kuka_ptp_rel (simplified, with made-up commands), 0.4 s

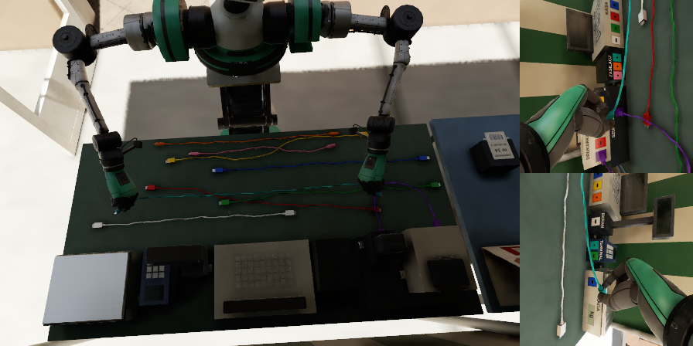R joints 31 89 -39 112 54 -32 -16, 524 -418 150, 45 -46 -76, 71 70 -1, 2, tips 15 34 125, 16 58 126, 6 44 65, -10 42 58, -21 41 53. L joints 67 88 -76 112 53 -30 -15, 528 409 147, 47 44 -76, -69 72 0, 1, tips 15 -35 124, 16 -59 126, 7 -44 64, -10 -43 57, -22 -42 52. Torso joints 288. Base. Camera 823 27 1099, -37 1 -93, 7 100 -2

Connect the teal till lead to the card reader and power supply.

R: PTP_REL {A1 0.69, A2 -2.81, A3 -0.29, A4 -1.56, A5 9.83, A6 2.33, A7 -15.60}
R: GRIP(0.2)
L: PTP_REL {A1 -0.37, A2 -2.58, A3 0.01, A4 -0.45, A5 6.86, A6 2.49, A7 -10.63}
L: GRIP(0.0)
